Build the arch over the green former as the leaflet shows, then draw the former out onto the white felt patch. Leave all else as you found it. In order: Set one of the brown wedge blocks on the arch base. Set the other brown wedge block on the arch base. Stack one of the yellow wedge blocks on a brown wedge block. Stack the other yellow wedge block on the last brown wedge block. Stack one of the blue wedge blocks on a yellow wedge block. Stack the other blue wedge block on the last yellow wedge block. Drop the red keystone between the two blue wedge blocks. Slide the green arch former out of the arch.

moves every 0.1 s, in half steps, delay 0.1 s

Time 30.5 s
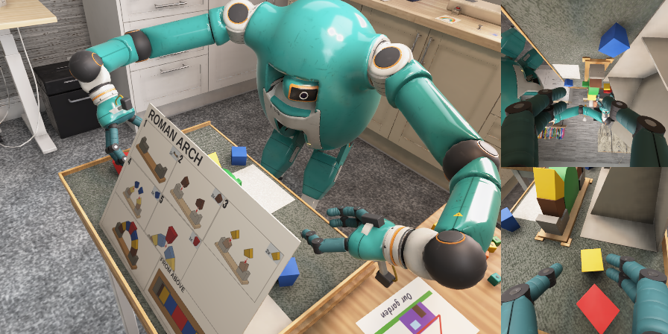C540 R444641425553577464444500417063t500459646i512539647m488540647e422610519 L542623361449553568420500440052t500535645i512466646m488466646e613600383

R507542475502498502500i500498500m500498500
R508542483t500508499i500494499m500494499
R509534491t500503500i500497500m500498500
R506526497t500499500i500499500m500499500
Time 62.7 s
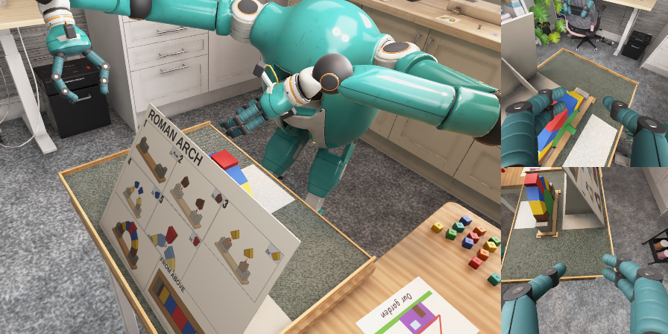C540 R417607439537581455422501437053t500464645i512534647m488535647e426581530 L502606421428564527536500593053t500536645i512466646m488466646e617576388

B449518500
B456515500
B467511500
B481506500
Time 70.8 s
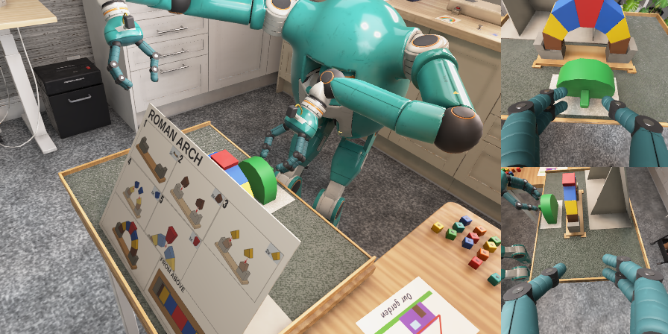C540 R440606455537581455422500437053t500464645i512534647m488535647e449581547 L526637429445571456437501578057t500538646i512464647m488463647e611592402

L513428512t500528499i500474500m500472499
L507458507t500520500i500479500m500484500
Li500487499m500489499
Lt500504499m500495499
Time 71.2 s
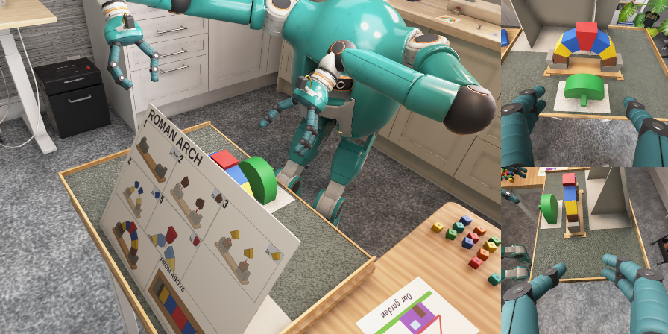C540 R440606455537581455422500437053t500464645i512534647m488535647e449581547 L529622432445571456437501578123t500571646i512431647m488431647e612581402

hold
hold
Lt500501500
L498500498
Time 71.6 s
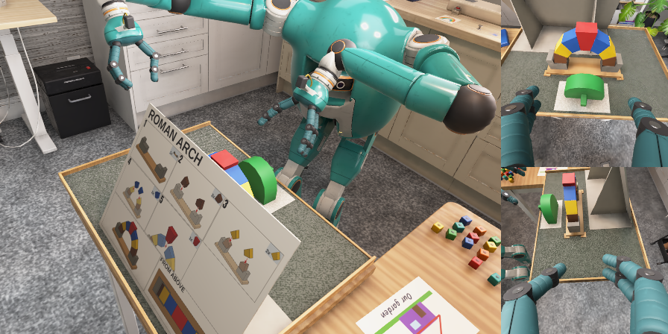C540 R440606455537581455422500437053t500464645i512534647m488535647e449581547 L529622432446571455437501578126t500574645i512426647m488426646e612581403

hold
hold
hold
hold
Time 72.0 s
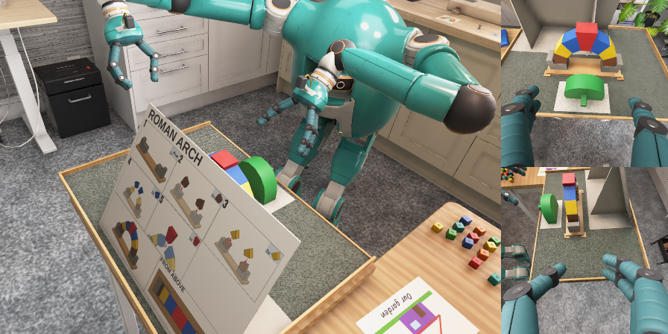C540 R440606455537581455422500437053t500464645i512534647m488535647e449581547 L529622431446571456437501578126t500575645i512426646m488426646e612581403

hold
hold
hold
hold
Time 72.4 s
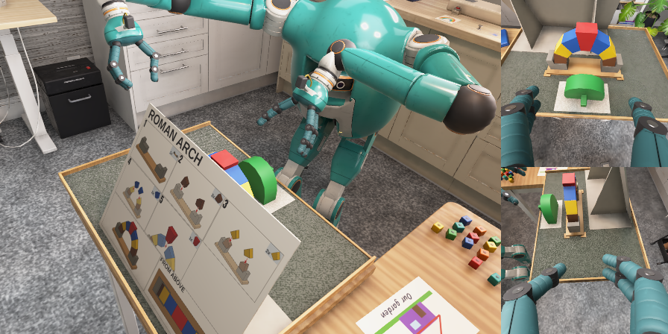C540 R440606455537581455422500437053t500464645i512534647m488535647e449581547 L529622431446571455437501578126t500575646i512426646m488426646e612581402

hold
hold
hold
hold
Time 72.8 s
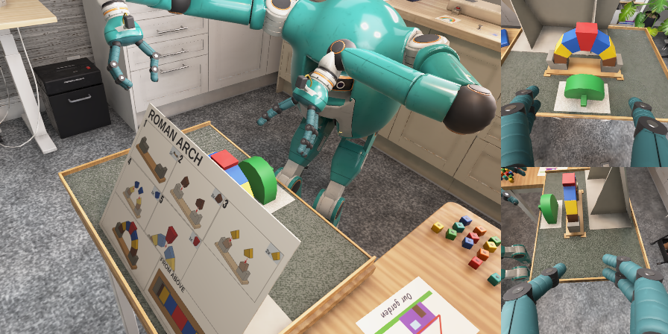C540 R440606455537581455422500437053t500464645i512534647m488535647e449581547 L529622431446571455437501578126t500575646i512426646m488426646e612581402

done
